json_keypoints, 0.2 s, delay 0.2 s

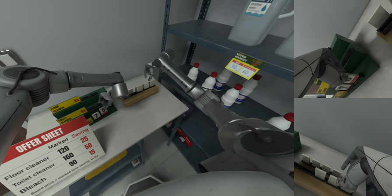R 757 -243 171, -6 25 -97, 97 25 0, 14, tips 15 30 134, 17 72 135, 7 46 80, -11 44 71. L 644 103 88, -13 48 -86, -92 -39 -7, 0, tips 17 -42 134, 18 -58 135, 7 -49 68, -11 -47 60. Base. Camera 133 -27 656, 64 -22 -73, -32 -95 0
{"right": {"points": [764.5, -273.5, 286.4, 740.8, -247.2, 170.5, 773.4, -238.8, 170.6], "thumb": [15.2, 29.6, 133.8], "index": [16.8, 72.5, 135.2], "middle": [6.9, 46.5, 80.0], "ring": [-10.6, 43.7, 71.0]}, "left": {"points": [660.2, 45.2, 191.8, 635.0, 99.5, 87.3, 653.4, 107.2, 88.8], "thumb": [17.2, -42.2, 134.0], "index": [17.8, -57.8, 135.4], "middle": [7.2, -48.6, 68.1], "ring": [-10.6, -47.0, 60.3]}, "base": [0.0, 0.0, 0.000]}

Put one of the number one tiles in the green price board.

{"right": {"points": [763.9, -274.3, 280.3, 741.3, -247.6, 164.5, 772.0, -239.9, 164.6], "thumb": [15.7, 32.2, 133.8], "index": [16.2, 70.0, 135.2], "middle": [6.8, 46.7, 79.9], "ring": [-10.6, 43.7, 71.1]}, "left": {"points": [660.8, 45.5, 190.5, 635.5, 99.5, 85.8, 654.3, 107.3, 87.3], "thumb": [20.0, -69.5, 121.4], "index": [23.4, -29.3, 120.5], "middle": [7.2, -48.5, 67.9], "ring": [-10.6, -46.4, 60.4]}}
